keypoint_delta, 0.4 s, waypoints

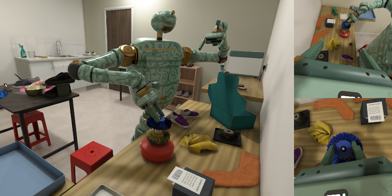R 70 329 709, 58 77 -26, -41 0 -91, 51. L 382 22 1060, -48 60 -64, -76 8 65, 110. Base. Camera 527, 1 32 95, 100 -3 0

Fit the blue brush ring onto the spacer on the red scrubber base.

R500508500498500496502500504 L500499499 B500500500
